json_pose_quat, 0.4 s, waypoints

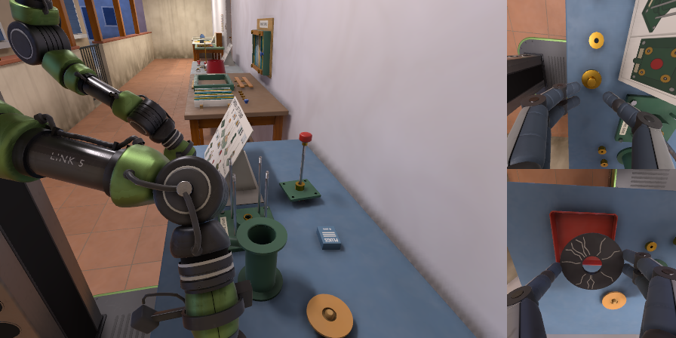R 372 -390 865, 0 1 -100, -12 99 1, 86, tips 0 -52 145, 12 51 146, -12 51 146. L 308 128 815, 0 0 -100, 100 -2 0, 32, tips 0 25 146, 12 -24 147, -12 -24 147. Base. Camera 378 -580 1259, 18 86 -49, 98 -20 1
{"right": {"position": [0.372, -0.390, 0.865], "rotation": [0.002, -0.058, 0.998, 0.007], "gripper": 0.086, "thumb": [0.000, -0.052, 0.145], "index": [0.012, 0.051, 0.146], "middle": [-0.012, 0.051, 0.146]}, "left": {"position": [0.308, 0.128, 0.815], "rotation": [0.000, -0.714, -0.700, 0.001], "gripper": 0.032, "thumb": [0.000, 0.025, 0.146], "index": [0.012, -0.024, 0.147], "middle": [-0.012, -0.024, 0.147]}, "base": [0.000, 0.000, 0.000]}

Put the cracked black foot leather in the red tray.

{"right": {"position": [0.363, -0.412, 0.831], "rotation": [0.002, 0.012, 1.000, -0.001], "gripper": 0.071, "thumb": [0.000, -0.049, 0.146], "index": [0.012, 0.047, 0.146], "middle": [-0.012, 0.047, 0.146]}, "left": {"position": [0.308, 0.129, 0.815], "rotation": [0.001, -0.714, -0.700, 0.000], "gripper": 0.033, "index": [0.012, -0.025, 0.147]}}
